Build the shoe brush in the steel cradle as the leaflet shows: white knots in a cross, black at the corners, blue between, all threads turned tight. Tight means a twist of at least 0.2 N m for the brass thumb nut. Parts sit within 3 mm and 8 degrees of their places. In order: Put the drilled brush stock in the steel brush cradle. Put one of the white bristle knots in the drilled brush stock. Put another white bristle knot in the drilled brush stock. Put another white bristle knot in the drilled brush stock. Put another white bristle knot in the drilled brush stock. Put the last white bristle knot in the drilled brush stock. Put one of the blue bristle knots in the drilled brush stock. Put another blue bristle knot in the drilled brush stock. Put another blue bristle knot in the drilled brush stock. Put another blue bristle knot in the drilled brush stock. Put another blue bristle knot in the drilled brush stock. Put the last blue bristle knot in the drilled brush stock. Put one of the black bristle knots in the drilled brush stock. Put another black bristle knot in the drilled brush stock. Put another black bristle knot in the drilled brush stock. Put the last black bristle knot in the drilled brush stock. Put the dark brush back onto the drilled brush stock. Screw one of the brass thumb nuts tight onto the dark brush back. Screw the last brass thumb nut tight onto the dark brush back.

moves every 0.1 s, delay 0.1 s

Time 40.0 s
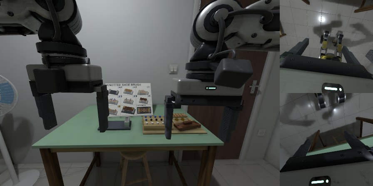C512 R528533293500600500400500507110e593492263 L463526292500600500600500493110e400487262 E504512

hold
R500498500 L500498500
R500493500e500493500 L500493500e500493500
R500487500e500486500 L500487500e500486500
R500481500e500481500 L500482500e500481500
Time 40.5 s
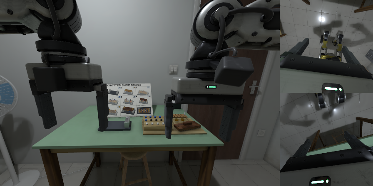C512 R528533293500600500400500507110e592492262 L463526292500600500600500493110e400488262 E504512

R500477500e499479500 L500477500e501479500
R500475500e499478500 L500475500e501478500
R500476500e499479500 L500476500e501479500
R500480500e500480500 L500480500e500480500
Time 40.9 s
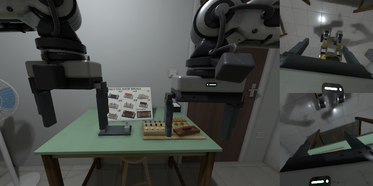C512 R528532293500600500400500507110e592491262 L463525292500600500600500493110e400487262 E504512

R500482500e500480500 L500481500e500480500
R500481500e500480500 L500481500e500480500
R500480500e500480500 L500480500e500480500
R500480500e500480500 L500480500e500480500
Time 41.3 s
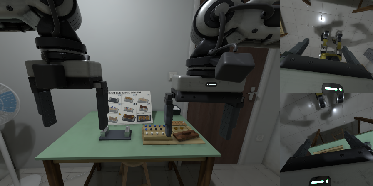C512 R528531293500600500400500507110e592492262 L463525292500600500600500493110e400488262 E504512

R500480500e500480500 L500480500e500480500
R500480500e500480500 L500480500e500480500
R500480500e500480500 L500481500e500480500
R500481500e500480500 L500481500e500480500
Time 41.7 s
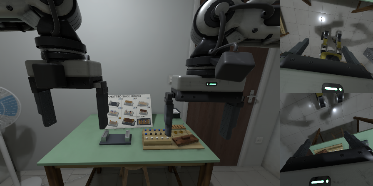C512 R528531293500600500400500507110e592492262 L463525292500600500600500493110e400488262 E504512

R500482500e501481500 L500482500e499481501
R500486500e502482501 L500486500e498482501
R500493500e501489501 L500493500e499488500
L500498500
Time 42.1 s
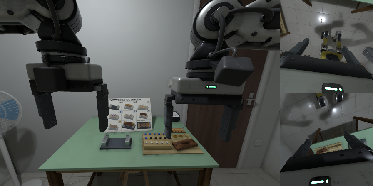C512 R528532293500600500400500507110e592492263 L463526292500600500600500493110e400487262 E504512

hold
hold
hold
R500499500
B503500503
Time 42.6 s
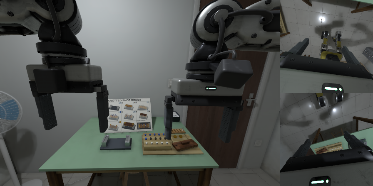C512 R528533293500600500400500507110e593492263 L463526292500600500600500493110e400487262 E504512

B512500511
B524500523
B537501535
L499501502 B547502545
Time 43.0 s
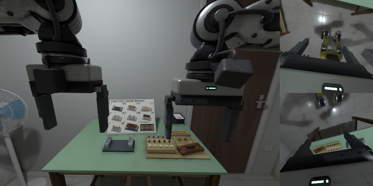C512 R528533293500600500400500507110e593492260 L463526292500600500600500493110e400487261 E504512

R499500502 B555503552
B560503557
B562503559
B562504559
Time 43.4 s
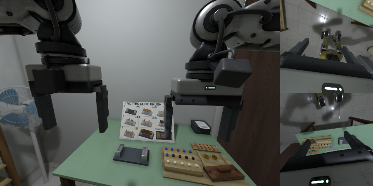C512 R528533293500600500400500507110e593492257 L463526292500600500600500493110e400488260 E504512

B559504557
B553503551
R499500499 B544502543
B534501533
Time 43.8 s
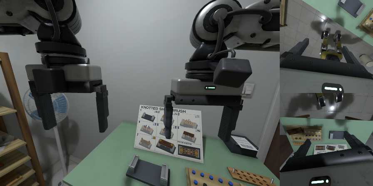C512 R528533293500600500400500507110e593492258 L463526292500600500600500493110e400487260 E504512

B522500522
R501499498 B510500510
L501499499
hold
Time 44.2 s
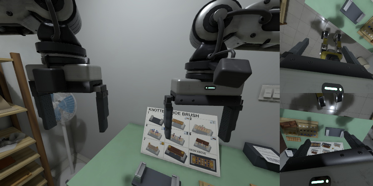C512 R528533293500600500400500507110e592492262 L463526292500600500600500493110e400487261 E504512

hold
hold
L500500500
hold
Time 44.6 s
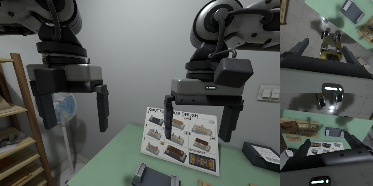C512 R528533293500600500400500507110e592492263 L463526292500600500600500493110e400487262 E504512

hold
E499501
E486511
E458531
E425556
E400575
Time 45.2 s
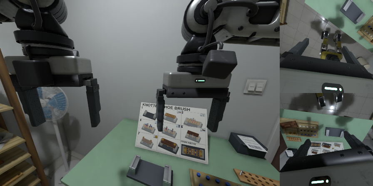C516 R521531296500600500400500498110e588490272 L457524289500600500600500503110e397485252 E499517

E392582
E404573
E434550
hold
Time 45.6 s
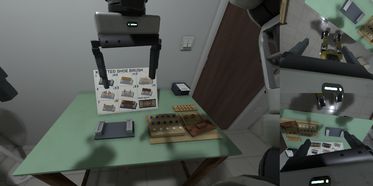C536 R488523302500600500411500455110e559481309 L433516268500600500589500545110e394477209 E474536

hold
hold
hold
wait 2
R508507509500506500500
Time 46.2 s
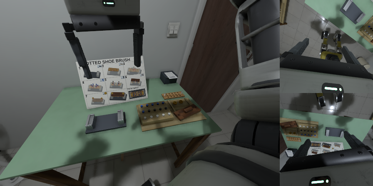C539 R482521302500600500414500448110e552480314 L430515263500600500585500552110e396476202 E469539

R518516519500512500500
R527523528500517500500
R532527533500521500461e535520504
R534530536500523500500e537522502
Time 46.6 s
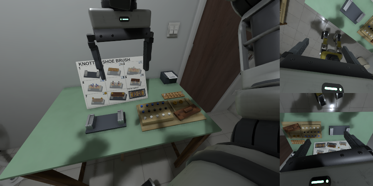C539 R489527309500600500407500463110e560485316 L430515263500600500585500552110e396476202 E469539

R536531538500524500500e536525501
R537532539500525500500e534527499
R537532539500525500500e531527497
R537531538501525499500
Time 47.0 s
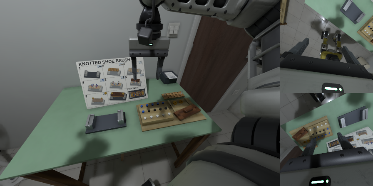C539 R505541326499600499400499499071e576496317 L430515263500600500585500552110e396476202 E469539

R537531539501525499500
R537532539500524500500
R537532539500524500500
R537532539501525499500
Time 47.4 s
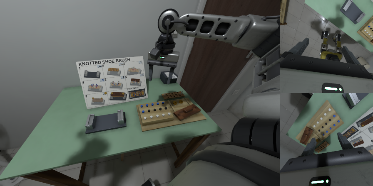C539 R521555343499600499407499536071e588508315 L430515263500600500585500552110e396476202 E469539

R536531540501525499500
R536531540501525500500
R537531540501525500500
R537532539501525500500
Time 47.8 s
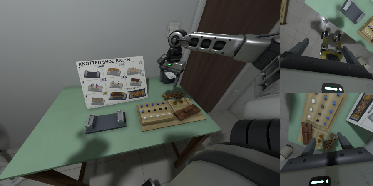C539 R537570360500600500427500568071e593516313 L430515263500600500585500552110e396476202 E469539

R536532539501524500500
R533534537501524500500
R529536533501523500500
R521534525501519500500
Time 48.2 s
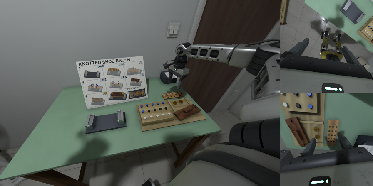C539 R552582375500600500453500588071e591520315 L430515263500600500585500552110e396476202 E469539

R513530516501515500500
R506522509501508500500
R501513504
R499506501
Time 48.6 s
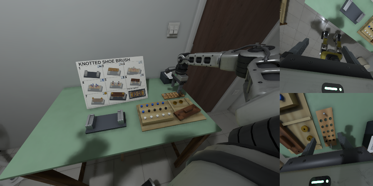C539 R560597384500600500478500598071e586523319 L430515263500600500585500552110e396476202 E469539

R499502500500500500500
hold
hold
hold
R500508502500500500497
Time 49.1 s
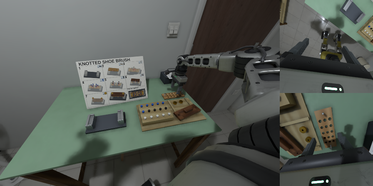C539 R560599384500600500479500598071e586524320 L430515263500600500585500552110e396476202 E469539

R500516503
R500519503500501500500
R500519502
R500520501
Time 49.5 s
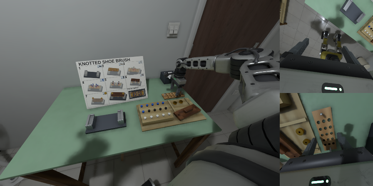C539 R560605385500600500479500598068e583526321 L430515263500600500585500552110e396476202 E469539

R500520501
R500514501
R500506500500500500460
R500501500500500500460
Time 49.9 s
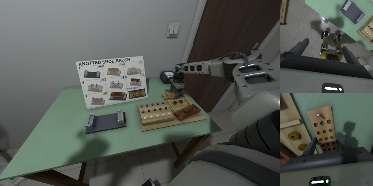C539 R560613386500600500480500598068e581529323 L430515263500600500585500552110e396476202 E469539

R500500500500500500460
R500500500500500500490
R500498500500500500490
R500489499500500500490
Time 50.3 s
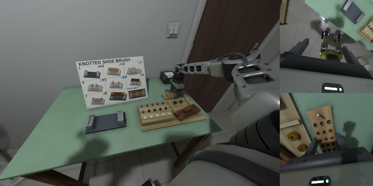C539 R560613386500600500480500598057e581529323 L430515263500600500585500552110e396476202 E469539

R500478500
R500466500
R498460499
R485464495
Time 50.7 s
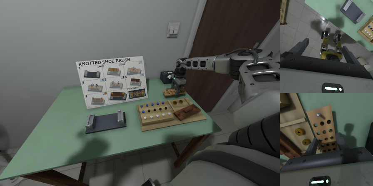C539 R560602385500600500480500598058e584526321 L430515263500600500585500552110e396476202 E469539

R470473489
R455484484
R446493481e487490507
R441499479
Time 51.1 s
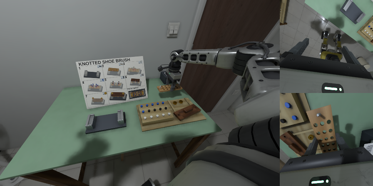C539 R545592380500600500480500598058e584521320 L430515263500600500585500552110e396476202 E469539

R440501479
R441502478
R441502478
R441502479500501501500
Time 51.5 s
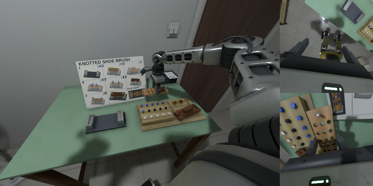C539 R519592370500600500480500598058e574518325 L430514263500600500585500552110e396476202 E469539

R441501479e461494512
R441501478e458494510
R441501479e455497508
R441502479
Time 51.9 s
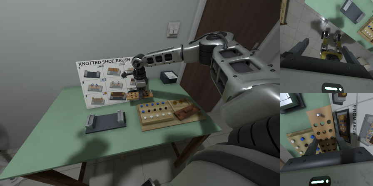C539 R493593361500600500481500598058e557516331 L430515263500600500585500552110e396476202 E469539

R441501479
R443501479
R446501480
R454501484
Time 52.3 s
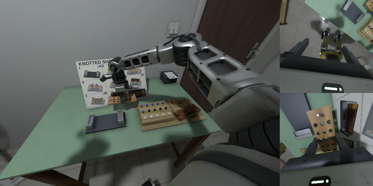C539 R467594351500600500481500598058e536517332 L430514263500600500585500552110e396476202 E469539

R464501487
R476500491
R486500495
R494500498
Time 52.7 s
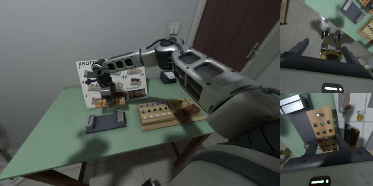C539 R453594346500600500481500598058e521519329 L430514263500600500585500552110e396476202 E469539

R498500499
hold
hold
hold
R499500488502500499500
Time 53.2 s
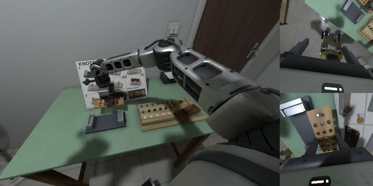C539 R452594346500600500481500598058e520520328 L430514263500600500585500552110e396476202 E469539

R498501475504500499500e497489498
R497502466505500499500e495485496
R498503463505499498500
R498506469504499498500
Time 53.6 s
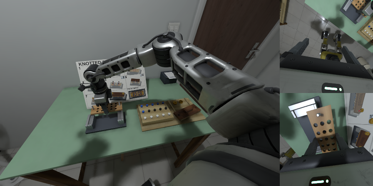C539 R451595336501600505481495598058e519516327 L430515263500600500585500552110e396476202 E469539

R498509479503500499500
R499509490
R500508496
R498505500
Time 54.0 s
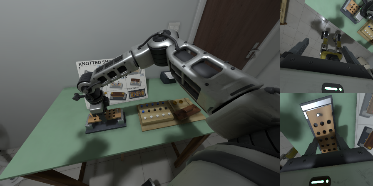C539 R451599326503599510480491597058e515514326 L430515263500600500585500552110e396476202 E469539

R496502500
R497501499500500502500
R499502499500499504500
R500501497499499504500
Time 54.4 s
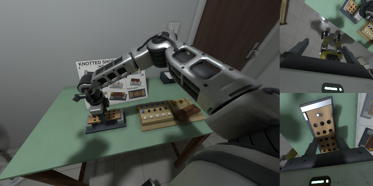C539 R450600326501599510480490597058e515515326 L430515263500600500585500552110e396476202 E469539

R501500496498500501500
R501502497495500499500
R500505499491500498500
R500505500493500499500
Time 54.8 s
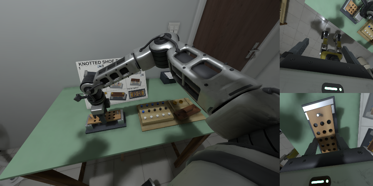C539 R450601326500600505480495598058e517516327 L430515263500600500585500552110e396476202 E469539

R500503501
hold
R500501501
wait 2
R500502501500500499510
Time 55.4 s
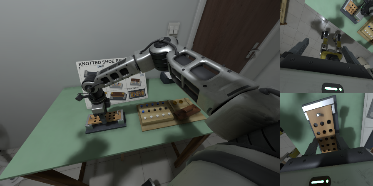C539 R450602326500600500480500598058e517519327 L430515263500600500585500552110e396476202 E469539

hold
R500501500
hold
R500494500
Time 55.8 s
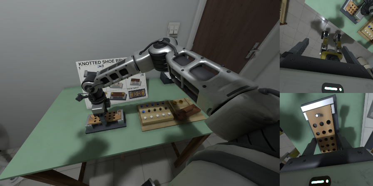C539 R450602326501600500480500598068e516519327 L430515263500600500585500552110e396476202 E469539

R500485500
R506477500
R517473500
R533478500500501501460
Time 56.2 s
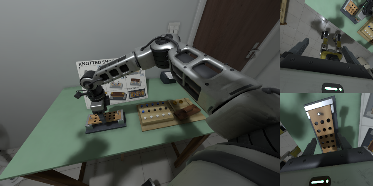C539 R451596326501600500480500598068e519516327 L430515263500600500585500552110e396476202 E469539

R550489501500501501460
R561499501500500500475
R563502501e559493501
R563503501e558495496
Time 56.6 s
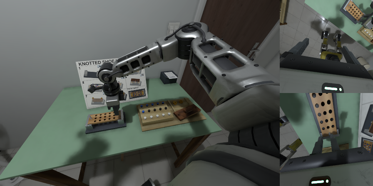C539 R471591326500600501480499598025e539510330 L430515263500600500585500552110e396476202 E469539

R562503500
R555506500e556513491
R543512500499501499500e546519491
R527517501e527516494
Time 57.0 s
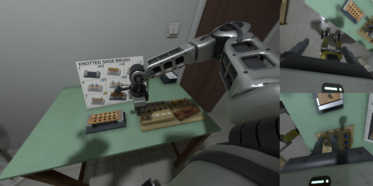C539 R497592327499600501480499598025e565512328 L430515263500600500585500552110e396476202 E469539

R511517501500500499500
R502513500
R500509500
R500505500
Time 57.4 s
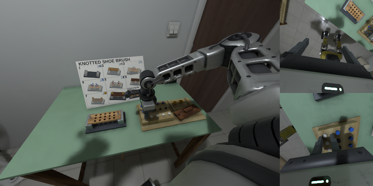C539 R504598327500600500481500598025e571516326 L430514263500600500585500552110e396476202 E469539

R500502500
hold
hold
R500501497
R499503495
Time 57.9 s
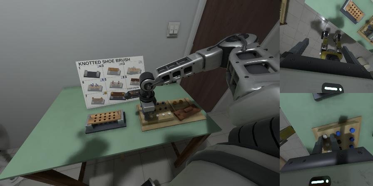C539 R504600327500600500481500598025e571517327 L430514263500600500585500552110e396476202 E469539

R499506497
R500508499500500500475
R500506500e501506501
hold
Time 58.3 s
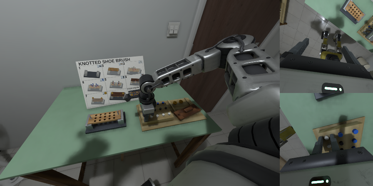C539 R504602325500600500481500598025e570518327 L430514263500600500585500552110e396476202 E469539

hold
R500498500
R500479500
R498459500
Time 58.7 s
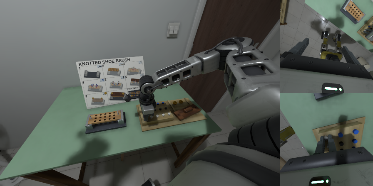C539 R504602325500600500481500598012e570519327 L430515263500600500585500552110e396476202 E469539

R485457501
R469467503
R452479505e454483511
R441488505e442486510
